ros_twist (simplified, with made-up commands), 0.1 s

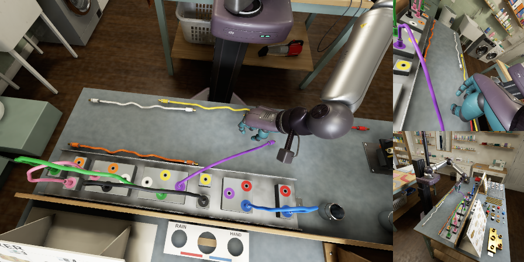R 501 58 982, -1 1 -100, -50 -87 0, 11, tips 15 28 124, 15 66 125, 6 44 74, -10 40 67, -21 39 60. Base. Camera 748 -84 1506, -41 -5 -91, -12 99 1

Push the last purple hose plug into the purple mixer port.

twist: {linear: {x: -0.039, y: 0.193, z: -0.059}, angular: {x: 0.31, y: 0.40, z: -0.83}}
gripper: {position: 0.012}
thumb: {thumb_x: 0.000, thumb_y: 0.000, thumb_z: 0.000}
index: {index_x: 0.000, index_y: 0.000, index_z: 0.000}
middle: {middle_x: 0.000, middle_y: 0.000, middle_z: 0.000}
ring: {ring_x: 0.000, ring_y: 0.000, ring_z: 0.000}
little: {little_x: 0.000, little_y: 0.000, little_z: 0.000}
cmd_vel: {linear: {x: 0.000, y: 0.000}, angular: {z: 0.00}}
